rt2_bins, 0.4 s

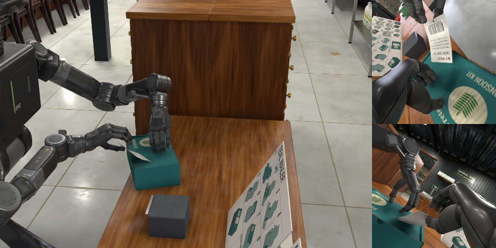R 419 -17 168, 70 39 -60, 52 29 80, 21, tips 15 29 125, 21 65 126, 4 66 125, -12 66 121, -27 68 109. L 503 112 99, 9 1 -100, -6 100 0, 41, tips 15 -19 124, 21 -75 125, 4 -74 126, -12 -75 122, -27 -77 109. Base. Camera 827 -1425 929, -13 89 -43, 99 14 0

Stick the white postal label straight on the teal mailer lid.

0 137 136 157 135 115 110 197 128 127 127 128 128 128 128 128 128 128 128 128 128 128 128 129 128 128 128 128 127 154 128 128 128 128 129 128 128 128 128 128 128 128 128 128 128 128 128 128
